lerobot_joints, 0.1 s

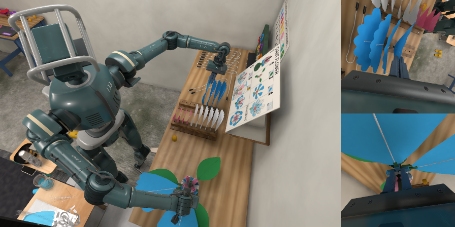R joints 88 6 -126 43 -38 61 92, 579 -39 926, -11 38 -92, -96 -29 0, 16. L joints 87 83 -89 67 -74 97 -83, 369 576 1049, -9 -29 -95, -92 -35 19, 2. Torso joints 489. Base. Camera 665 -245 1877, -35 47 -81, 83 56 -3
{"right_j1.pos": 87.7, "right_j2.pos": 6.2, "right_j3.pos": -125.9, "right_j4.pos": 43.3, "right_j5.pos": -37.7, "right_j6.pos": 60.6, "right_j7.pos": 92.5, "right_grip.pos": 15, "left_j1.pos": 86.7, "left_j2.pos": 83.4, "left_j3.pos": -89.5, "left_j4.pos": 67.5, "left_j5.pos": -74.5, "left_j6.pos": 97.1, "left_j7.pos": -83.4, "left_grip.pos": 1, "t1.pos": 488.8, "forward.pos": 0.0, "left.pos": 0.0, "turn_left.pos": 0.0}

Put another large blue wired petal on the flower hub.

{"right_j1.pos": 91.7, "right_j2.pos": 8.2, "right_j3.pos": -125.3, "right_j4.pos": 49.6, "right_j5.pos": -39.4, "right_j6.pos": 63.7, "right_j7.pos": 87.0, "right_grip.pos": 15, "left_j1.pos": 87.9, "left_j2.pos": 85.5, "left_j3.pos": -88.1, "left_j4.pos": 70.4, "left_j5.pos": -74.5, "left_j6.pos": 99.1, "left_j7.pos": -81.3, "left_grip.pos": 0, "t1.pos": 489.0, "forward.pos": 0.0, "left.pos": 0.0, "turn_left.pos": 0.0}
